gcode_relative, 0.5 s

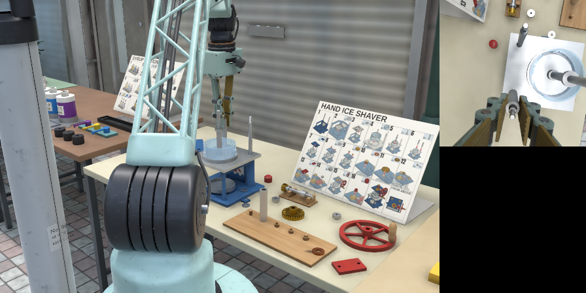R 541 -697 220, 0 0 -100, 0 100 0, 21. Base. Camera -507 412 686, 65 -68 -35, -73 -69 -3

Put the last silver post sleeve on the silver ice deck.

G91 G1 X0.0 Y0.1 Z-0.7 A0.0 B0.0 C0.0 S40.1
